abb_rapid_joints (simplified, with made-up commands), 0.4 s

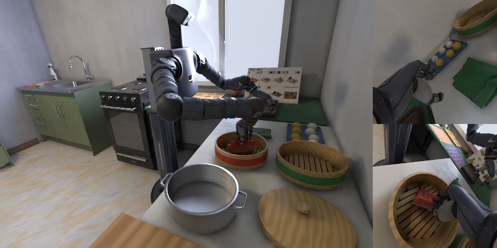R joints 63 59 -77 99 110 -74 -81, 439 -240 83, 2 -4 -100, -38 92 -4, 0, tips 16 42 122, 20 57 124, 4 58 124, -13 54 122, -28 56 110. L joints 32 43 -47 121 24 -67 41, 524 138 105, 19 -6 -98, -93 30 -20, 50, tips 15 -14 124, 21 -79 125, 4 -80 125, -13 -80 122, -28 -82 110. Torso joints 687. Base. Camera 528 -1026 521, -38 84 -39, 92 38 -8
T_ROB_R: MoveAbsJ [63.5,59.4,-76.7,98.8,109.6,-74.5,-80.7], v10, fine, tool0;
T_ROB_R: g_MoveTo 0.1;
T_ROB_R: Set_thumb [16.5,42.2,121.7];
T_ROB_R: Set_index [20.5,57.1,124.5];
T_ROB_R: Set_middle [3.7,57.6,124.0];
T_ROB_R: Set_ring [-12.6,54.1,121.9];
T_ROB_R: Set_little [-27.6,56.5,109.6];
T_ROB_L: MoveAbsJ [32.1,43.1,-46.6,121.0,23.6,-67.4,41.1], v10, fine, tool0;
T_ROB_L: g_MoveTo 50.1;
T_ROB_L: Set_thumb [14.6,-14.2,124.3];
T_ROB_L: Set_index [21.1,-79.0,125.2];
T_ROB_L: Set_middle [3.7,-79.5,125.2];
T_ROB_L: Set_ring [-12.6,-79.8,121.5];
T_ROB_L: Set_little [-27.9,-81.7,109.7];
Set_torso [686.9];
Set_base [0.0,0.0,0.0];

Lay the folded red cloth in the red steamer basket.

T_ROB_R: MoveAbsJ [61.4,58.7,-77.6,94.9,106.1,-73.4,-84.2], v100, fine, tool0;
T_ROB_R: g_MoveTo 0.0;
T_ROB_R: Set_thumb [16.8,48.7,119.5];
T_ROB_R: Set_index [20.8,51.2,122.3];
T_ROB_R: Set_middle [4.0,56.7,123.4];
T_ROB_R: Set_ring [-12.6,54.9,121.9];
T_ROB_R: Set_little [-27.5,57.3,109.6];
T_ROB_L: MoveAbsJ [32.1,43.1,-46.7,120.9,23.6,-67.4,41.1], v10, fine, tool0;
T_ROB_L: g_MoveTo 50.4;
T_ROB_L: Set_thumb [14.8,-13.9,124.3];
T_ROB_L: Set_index [21.1,-79.2,125.2];
T_ROB_L: Set_middle [3.7,-79.6,125.1];
T_ROB_L: Set_ring [-12.6,-80.0,121.6];
T_ROB_L: Set_little [-27.8,-81.9,109.6];
